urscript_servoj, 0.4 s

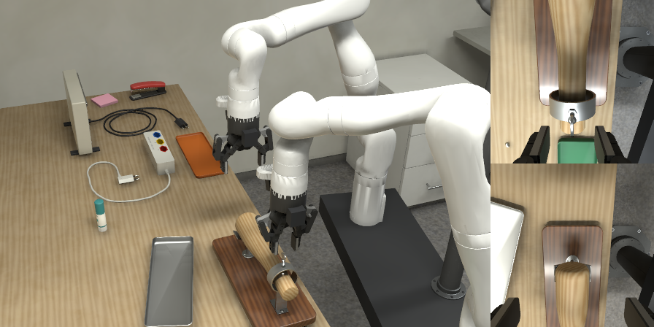R joints 7 19 -22 80 7 82 -108, 466 -165 1072, 0 -1 -100, -98 -19 0, 85. L joints 15 20 -28 88 10 73 35, 416 85 1026, 1 0 -100, -98 -19 -1, 40. Camera 686 1100 1886, -15 -83 -53, -99 17 1
servoj([0.1215, 0.3364, -0.3823, 1.3969, 0.1284, 1.4363, -1.8834]) # right
rq_move(0) # right
servoj([0.2617, 0.3513, -0.4832, 1.5421, 0.1758, 1.2814, 0.6152]) # left
rq_move(136) # left

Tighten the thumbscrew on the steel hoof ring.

servoj([0.2654, 0.3186, -0.4881, 1.3714, 0.1561, 1.4790, 0.6377]) # left
rq_move(46) # left
